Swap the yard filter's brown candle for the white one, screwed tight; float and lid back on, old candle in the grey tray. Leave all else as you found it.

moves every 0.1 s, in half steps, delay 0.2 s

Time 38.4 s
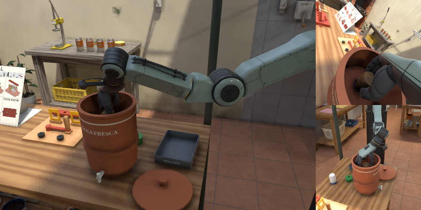C526 R454613458500600500476500597052t519520649i530592650m509591650r487548579e549574438

R502498500500518500500t500501500i500499500m500499500
R500498500t502516497i500494499m499492497r500500498
R500500500500502500500t503530493i499487497m499485495r500500496
Rt504538489i498483496m499482494
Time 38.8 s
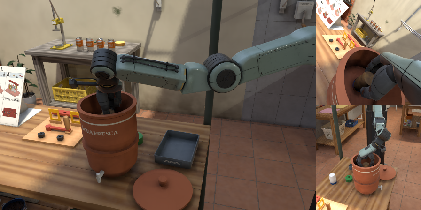C526 R454613458500600500491500600046t519523649i531588650m508587650r487548579e546566437

Rt504535490r500500496
Ri498483496m499482494r500500497
Rt504532492i499484497m500483495r500500497
R500498500500498500500t503527494i499487498m500486496r500501497
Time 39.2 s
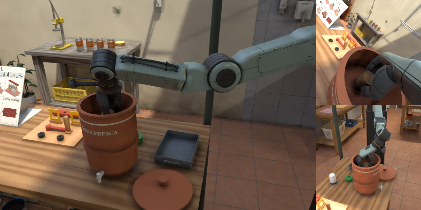C526 R454613458500600500491500600043t519524648i530587649m508586649r487548574e546566437

R500498500500490500500t503523495i499489498m500488497r500501497
R498500500500480500500t502519496i499492498m500490497r500501497
R498500500500468500500t502514498i499494499m500492498r500501497
R498500500500458500500t502512498i499495499m500494498r500501498
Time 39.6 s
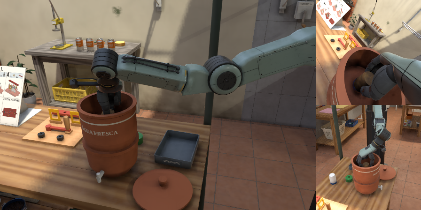C526 R454613458500600500484500599043t519524649i531587650m508586650r487549570e547570437

R500500500500450500500t502513498m500493498r500502499
R500500500500442500500t502516497i499494499r500502499
R500500500500436500500t501518497i499492499m500491498
R500500502500432500500t501520496i499491498m500490497
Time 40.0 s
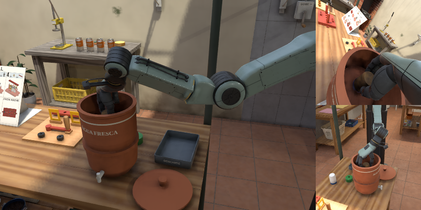C526 R454613458500600500448500586044t520523649i530587650m508586650r487552568e554585440

R498500502498426500500
R500500502498422500500t501519496m500491497
R500500500498422502500
R500500500498422500500
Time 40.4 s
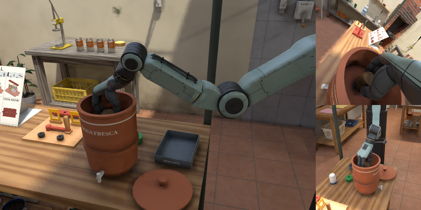C526 R454613458501600501410500544044t520523649i531587650m508586650r487552567e559594448

R500500500498422500500
R500500502498420500500t501520496m500490497
R500500502498422500500
R500500502498424500500
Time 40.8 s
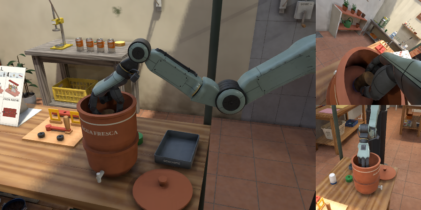C526 R454613458500600501401500485044t520523649i531587650m508586650r487552567e559593457

R500500502498426498500
R500500502498432498500
R500500500498442500500
R500500502498452500500
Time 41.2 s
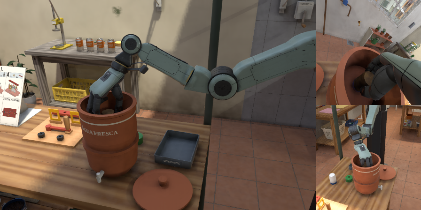C526 R454613458500600501425501434044t520523649i531587650m509586650r487552567e553582465

R500500502498460498500t499516497i499493499m500492498
R500500500498472498500t499506499i500497499m500497499
R500498500500484498500t500499500i499500500m500501500
R502498502500496498500i500501500
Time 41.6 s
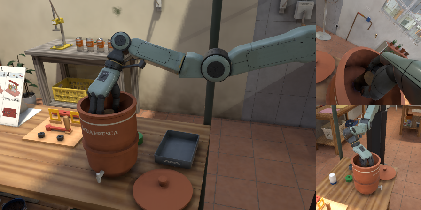C526 R454612458499600500448500414044t520523649i531587650m509586650r487552567e548568468

R502500500500506500500t499499500
R500500500500520500500i500501500m500501500
R502500500500534498500t500498500i500502500m500502500
R502500500500546500500t500496500i500504500m500504500
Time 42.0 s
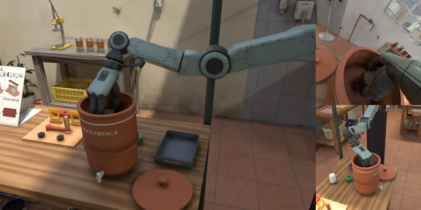C526 R454612458500600500444500417048t520521649i531589650m509588650r487552567e549570468

R500502500500554500500t500497500i500504500
R500502498500558500500i500502500m500503500r500499502
R500500498500562500500r500497507
R500502498500568500500t500501500r500497508
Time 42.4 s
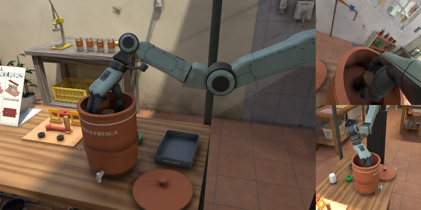C526 R454612458500600500416500445055t520518649i531593650m509592650r487552568e555585464

R500502498500574500500r500498508
R500502500502576500500r500499505
R500500498502576500500r500500503
R500500498502578498500r500500502
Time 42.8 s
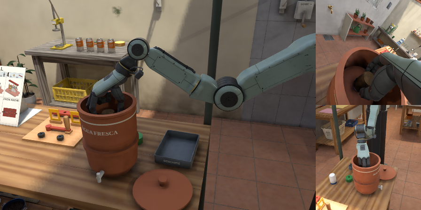C526 R454613458500600499400500498055t520519649i531593650m509593650r487548578e560595456

R500500498502578498500
R500500498502576498500t499500500
R500500498502576498500
R498500500502576498500
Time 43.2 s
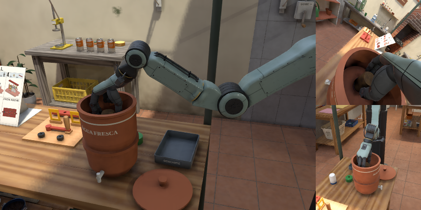C526 R454612458500600499416500555055t520519649i531593650m509593650r487548580e559593446

R500500500502572498500
R500500498502564498500
R500500498502558498500t500501500i500499500m500498500
R500498498502550498500t500505500i500496500m500495500
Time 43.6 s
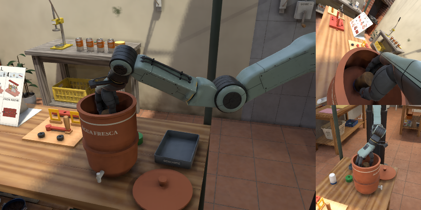C526 R454613458499600499458501591055t519519649i531593650m509593650r487548580e552582440

R500498500502540498500i500495500m500494500
R502498500502528500500t500505500i500495500m500495500
R502498500500516500500t501500500i500499500m500499499
R500500500500508500500t502512498i499496499m499494498r500500499
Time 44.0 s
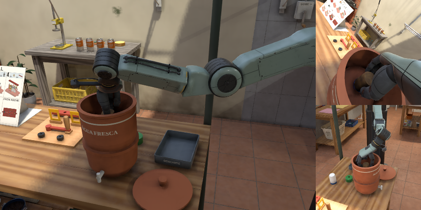C526 R454612458500600500488499599047t519522649i531588650m509588650r487548580e547568437

R500500500t503527494i499489498m499487496r500500497
Rt504540488i498483496m499481494r500500496
Rt504537489m499482494r500500496
Ri498483496m499482494r500500497
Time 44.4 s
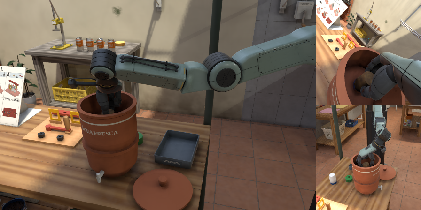C526 R454613458500600501492499600043t519524648i531587649m508587650r487548577e546566437

Rt503532491i498484497m500483495r500500497
R500498502500496500500t502527494i499487498m500486496r500500497
R500498502500490500500t502523495i499489498m500488497r500501497
R500500500500480500500t501520496i499491498m500490497r500501497
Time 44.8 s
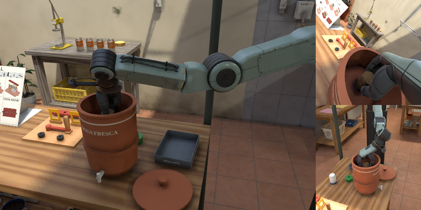C526 R454612458500600501490499600043t519524649i531587650m508587650r487548573e546566437

R500500500500468500500t501516497i499494499m500492498r500501497
R500500500500458500500t501513498i499495499m500493498
R500500500500448500500r500501498
R500500500500440500500t501516497i500494499m500492498r500502499
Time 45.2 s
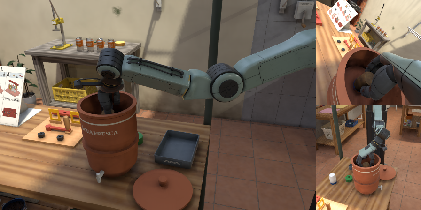C526 R454612458500600500468499595044t519523649i530587650m508587650r487550569e551578438

R500500500500438500500t501518497i500492499m500491498
R502500502500432500500t501520496
R500500502498424500500
R500500502498422500500t500518496m500491497
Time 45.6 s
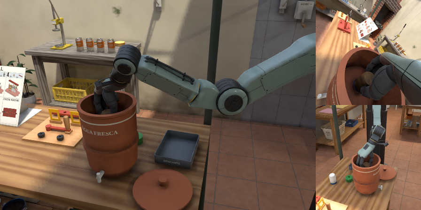C526 R454612458500600501427499568044t519523649i531587650m508587650r487552568e557591443

R500500502498422500500t500517497
R500500502498422498500t500516497i499493499m500492498
R500500502498420500500i499494499
R502500502498420500500t500515497
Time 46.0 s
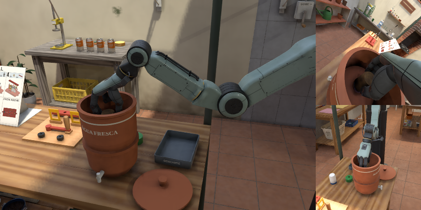C526 R454612458500600501401500514044t519523649i531587650m508587650r487552568e560595453

R502500502498422498500
R500500502498424498500
R500500502498428498500
R500500502498434498500t499516497
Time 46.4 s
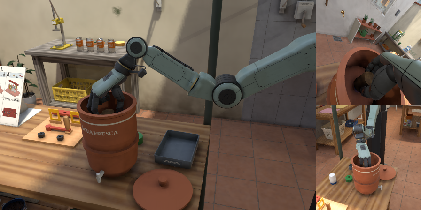C526 R454612458500600501411500455044t519523649i531587650m508587650r487552568e557589462

R500500502498442498500i499493499
R500500502498452498500
R500500502498462498500t499512498i499495499m500494498
R500500502500474498500t500504500i500498500m500498500
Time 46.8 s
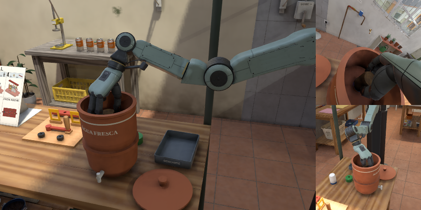C526 R454612458499600500439500420044t520523649i531587650m508587650r487552568e550574467

R502500502500484498500t500499500i500501500m500501500
R502500502500496498500
R500500502500508498500t499499500i500501500m500501500
R500500500500524500500
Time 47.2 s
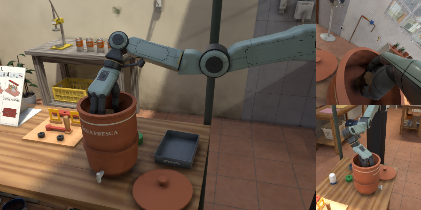C526 R454612458500600500450500413048t520522649i531589650m508589651r487552568e548566468

R502500500500538500500t500497500i500502500m500503500
R502502500500548500500t500497500i499505500m500505500r500499503
R500502498500556500500r500498507
R500502498500558500500t500499500i499502500r500497508
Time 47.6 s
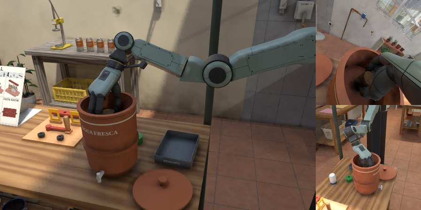C526 R454612458500600500429500429053t520519649i531592650m508592651r487551569e553579466

R500500498500562498500r500499506
R500500498500570498500i500499500m500500499r500499505
R500502498502574500500
R500502498502576500500t500501500
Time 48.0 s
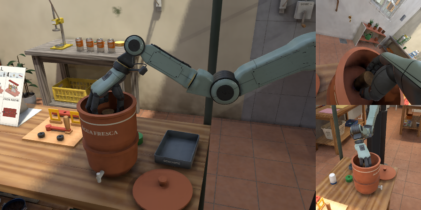C526 R454612458500600499404500472056t520518649i530594650m508594650r487549578e558591460

R500500498502578500500
R500500498502578500500
R500500498502578498500
R500500498502576498500
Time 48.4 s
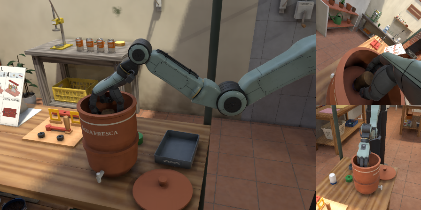C526 R454612458500600499405500531055t520519649i530593650m508594650r487548579e560595451

R498500498502576498500
R498500498502576498500
R500500498502572498500
R502500500502564498500
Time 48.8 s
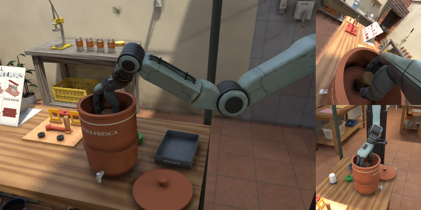C526 R454612458500600499439501579055t520519649i530593650m508594650r487548579e555588442

R500498500502556498500t500502500i500498500m500499500
R500498498502546498500t500505500i500495500m500495500
R500500498502536500500t500505500i500494500
R500500500500526500500t500500499i500495500m500495500
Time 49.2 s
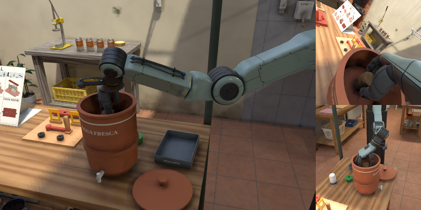C526 R454612458500600500478500598051t520521649i530591650m508592650r487548579e548573438

R500498500500516500500t501506499i500497499
Rt502522496i499490498m500492498r500501498
Rt503536491i498484496m500486495r500500496
Rt504539488i498482495m499483494
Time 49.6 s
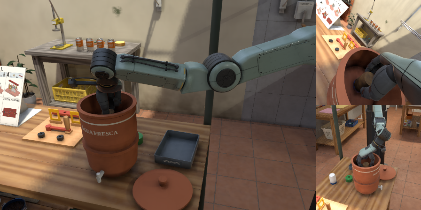C526 R454612458500600500492500600045t519523648i531587650m508588650r487548579e546566437

Rt504537489i498480495r500500497
R502498502t503533491i498482496m500484495r500500497
Rt503529493i498484497m500486496r500500497
R500498502500496500500t502523495i498488498m500489497r500501497
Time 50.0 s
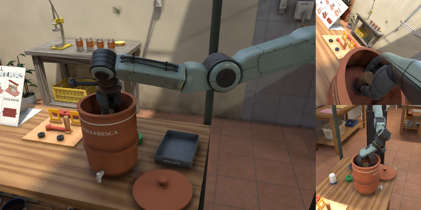C526 R454612457500600500491500600043t519525649i531587650m508587649r487549574e546566437

R500500502500488500500t501519496i499490498m500492498r500501497
R500500500500478500500t501516497i499492498m500493498r500501497
R500500500500466500500t501513498i499493499m500494499r500501497
R502500500500454500500
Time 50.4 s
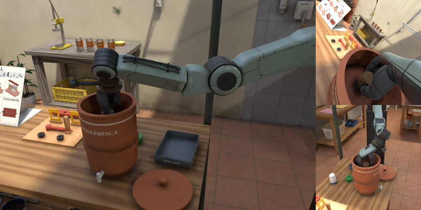C526 R454612458500600500482500598044t519524649i531587650m508588650r487550570e548571437

R502500500500446500500t501515497m500494498r500501498
R502500502500440500500i499492498r500502499
R502500502500436500500
R502500502500430500500t500518497i499491498m500493498
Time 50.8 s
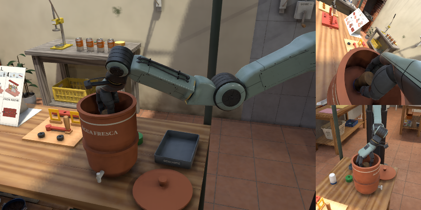C526 R454612458500600500445500583044t520524649i531587650m508588650r487551567e554586441

R502500502500424500500t500522495i499488498m500490497
R502500502500422500500t500524495i498487498m500489497
R500500502498422500500
R500500502498422500500t500522495
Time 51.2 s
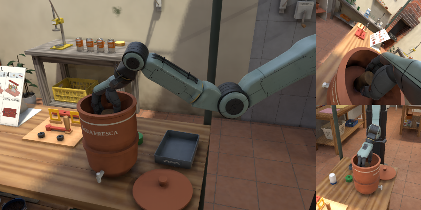C526 R454612457500600501408500540044t520524649i531587650m508588650r487552567e560595448

R502500504498422500500t500521495i499488497m500490497
R502500504498422500500t500519496i499489498m500491498
R500500504498422498500t500518497i499490498m500492498
R500500504498424498500
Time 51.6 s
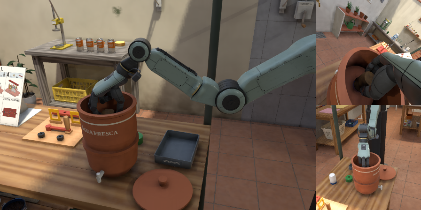C526 R454612458500600501402500481044t520524649i531587650m508588650r487552567e559593458

R500500504498428500500t499517497
R502500504496436500500t499516497
R500500504498444498500t499515497i498491498m500493498
R500500504498454498500
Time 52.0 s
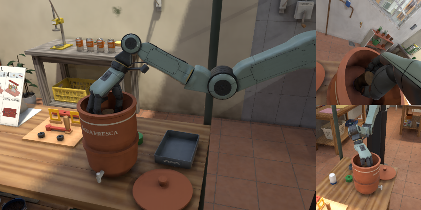C526 R454612458499600501427500432044t519524649i532587650m508588650r487552567e554581466

R500500502498464498500t499510498i499494499m500495498
R500500502500476498500t500502500i500498500m500499500
R502498502500486500500t499500500i501500500m500501500
R502498502500498500500t499499500i500501500
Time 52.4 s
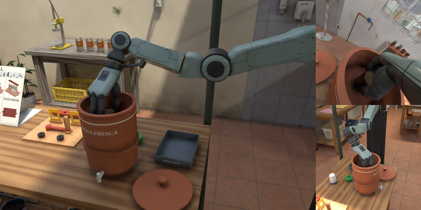C526 R454612458500600501449500414045t520523649i531588650m508588650r487552567e548568468

R500500502500512498500m500501500
R500500502498526498500t500499500i499500500
R500500500498540500500t500496500i500503500m500503500
R500502500500550500500t500496500i499505500m500504500r500498504
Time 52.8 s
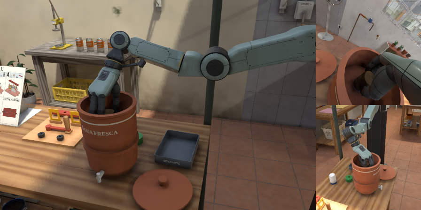C526 R454612458500600500442500418048t519522649i532590650m508590650r487552567e550572468

R500502498500556500500r500497507
R500500498500560500500t500499500i499501500m500501500r500497508
R502500498502564500500r500499507
R500500498502570500500i500499500m500499500r500500505
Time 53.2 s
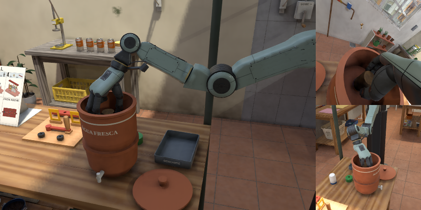C526 R454612458500600500414500450056t519519649i531594650m508594650r487549574e556587464

R500502498500574500500r500500503
R500502498500576500500
R500502498502578498500
R498500498502578498500
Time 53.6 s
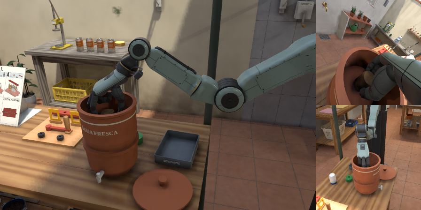C526 R454612458499600499400499504055t519519649i531594650m508593650r487549579e560595455

R498500498502576498500
R500500498502576498500
R500500498502576498500
R500500498502576498500
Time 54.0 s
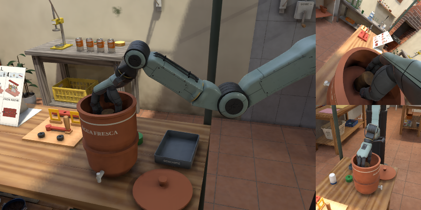C526 R454612458500600499420500560055t519519649i531594650m508593650r487549579e558593446

R498498498502570498500
R498498498502562498500
R500500498502554498500t500503500i500497500m500497500
R500500500502544498500t500505500i500494500m500495500
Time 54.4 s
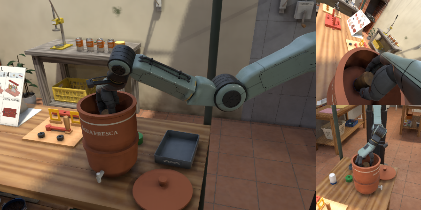C526 R454612458500600499462501593055t519519649i531594650m508593650r487549579e551580439

R500498500502534500500t500505500i500494500m500495500
R502498500500524500500t500501500i500498500m500499500
R502500500500514500500t502511498i499495499m500496498r500500499
Rt503526494i499488497m500489496r500500496
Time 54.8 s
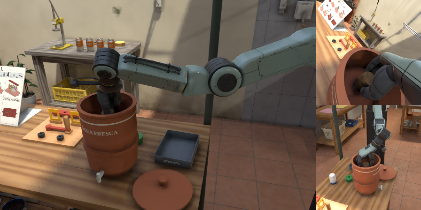C526 R454612458500600500489500599048t518521649i531588650m508589650r487549579e546567437

R500498500t504538489i498482495m499483494
Rt504535490r500500496
Rt504535490i498482496m500484495r500500497
Rt504532491i498483496m500485496r500500497
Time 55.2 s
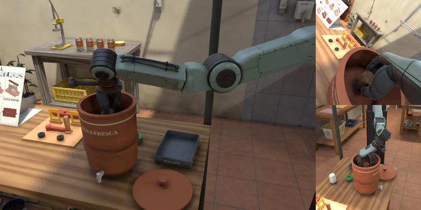C526 R454612458500600500491500600043t518524648i531587650m507586649r487549575e546566437

Rt503528493i498485497m500487497r500501497
R500498500500494500500t502523495i499488498m500490498r500501497
R498498500500486500500t502520496i499490498m500491498r500501497
R498498502500474500500t502516497i499491498m500493498r500501497
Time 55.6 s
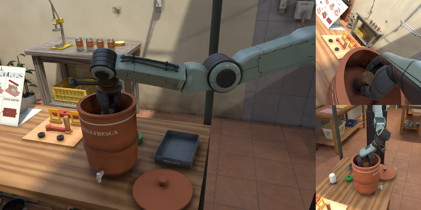C526 R454612458500600500490500599043t519524649i531587650m508587650r487550571e546567437

R498500502500462500500t502513498i499493499m500494499
R500498500500454500500t501513498m500495499r499501498
R500498500500444500500t502515498r499501499
R500500502500438500500m500494498
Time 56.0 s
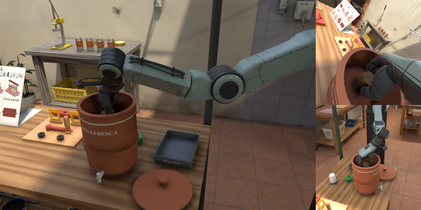C526 R454612458500600500464500593044t519523649i531587650m508587650r486551568e551579439

R500500502500436500500
R500500500498428500500t500515497
R500500500498422500500
R500500502498422500500
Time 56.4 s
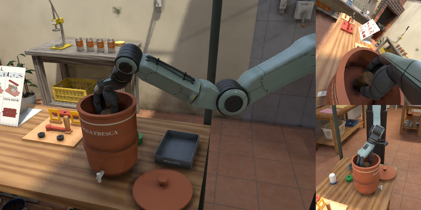C526 R454612458501600501423500563044t520523649i531587650m508586650r486551567e558591444

R500500502498422500500t500515497i499492498
R500500502498422500500t500517497i499491498m501493498
R500500502498420500500t500518497
R500498502498420500500t500520496i499490498m500492498
